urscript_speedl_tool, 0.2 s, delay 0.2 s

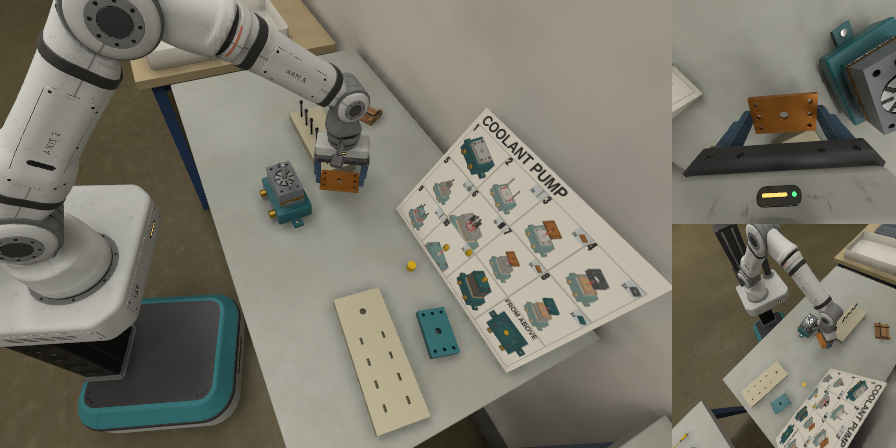R 44 626 556, 1 100 0, -100 1 7, 92. Base. Camera 693, 5 83 56, 100 -5 0

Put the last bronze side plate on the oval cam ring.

speedl(in_tool([0.073, 0.125, -0.151, -0.01, 0.02, 1.38]), a=5)
rq_move(66)
set_base([0.000, 0.000, 0.00])
